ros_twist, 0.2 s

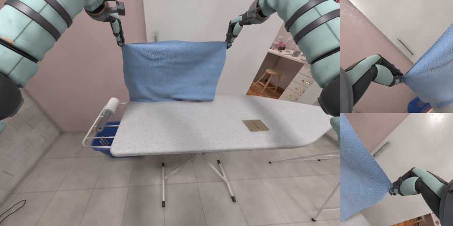R 763 -282 1170, 31 -2 -95, 93 20 30, 0, tips 14 37 105, 19 44 106, 4 37 106. L 761 151 1171, 30 -4 -95, -95 1 -30, 0, tips 12 -32 105, 19 -41 105, 3 -37 105. Camera 237 -6 1246, 76 -6 -64, -6 -100 2

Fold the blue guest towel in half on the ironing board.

right_twist: {linear: {x: -0.117, y: -0.002, z: -0.096}, angular: {x: -0.01, y: 0.62, z: 0.14}}
right_gripper: {position: 0.000}
right_thumb: {thumb_x: 0.000, thumb_y: 0.000, thumb_z: 0.000}
right_index: {index_x: 0.000, index_y: 0.000, index_z: 0.000}
right_middle: {middle_x: 0.000, middle_y: 0.000, middle_z: 0.000}
left_twist: {linear: {x: -0.117, y: -0.005, z: -0.096}, angular: {x: 0.11, y: 0.59, z: -0.09}}
left_gripper: {position: 0.000}
left_thumb: {thumb_x: 0.000, thumb_y: 0.000, thumb_z: 0.000}
left_index: {index_x: 0.000, index_y: 0.000, index_z: 0.000}
left_middle: {middle_x: 0.000, middle_y: 0.000, middle_z: 0.000}
